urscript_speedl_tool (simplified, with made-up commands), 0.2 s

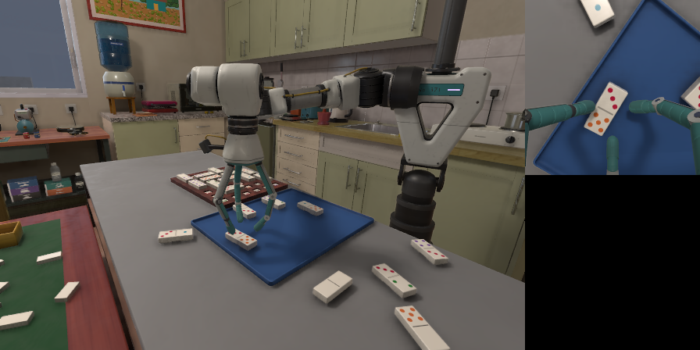R -37 283 529, 0 100 1, 68 0 73, 48, tips 0 -31 199, 26 15 199, -26 15 199. Base. Camera 330, 1 30 95, 100 -2 0

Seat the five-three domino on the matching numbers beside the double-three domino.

speedl(in_tool([-0.002, 0.001, 0.005, 0.00, -0.02, 0.00]), a=5)
rq_move(186)
set_thumb([0.000, 0.000, 0.000])
set_index([0.000, 0.000, 0.000])
set_middle([0.000, 0.000, 0.000])
set_base([0.000, 0.000, 0.00])
